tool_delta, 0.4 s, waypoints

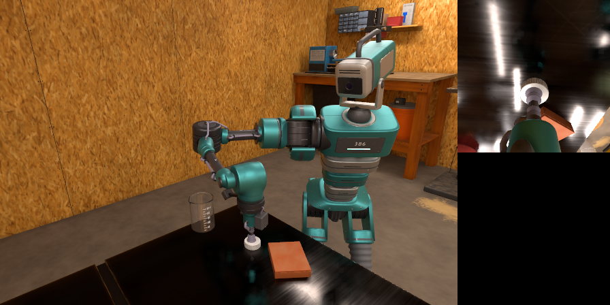R 41 477 657, 0 100 0, 58 0 81, 40. Camera 489, -1 33 94, 100 4 0

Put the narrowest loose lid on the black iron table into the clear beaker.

R500501501500500500460
